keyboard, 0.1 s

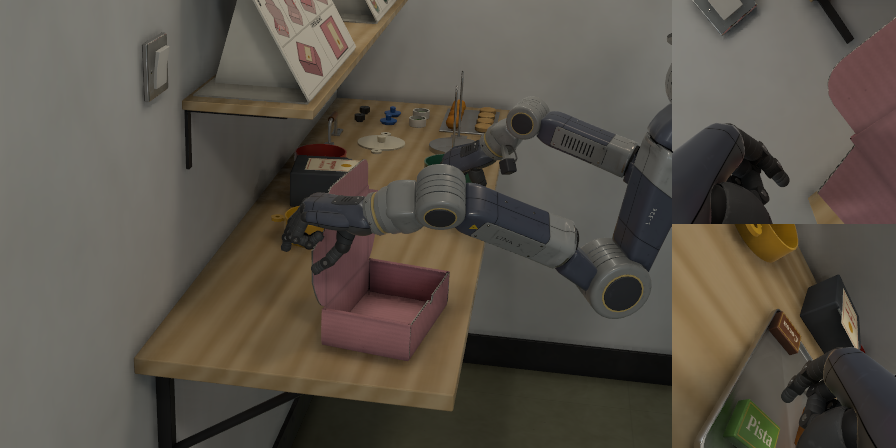R 257 752 2085, 2 93 38, -99 -4 15, 37, tips 15 11 125, 15 82 125, 6 44 74, -10 40 66, -21 39 59. L -33 623 1481, -47 87 18, 81 50 -31, 23, tips 15 -20 124, 15 -73 126, 7 -43 74, -10 -40 66, -21 -39 59. Base. Camera 799, 1 36 93, 100 -2 0

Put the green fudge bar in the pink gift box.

R> f10 q2 x4 thumb 1 4 0 index 0 -5 0
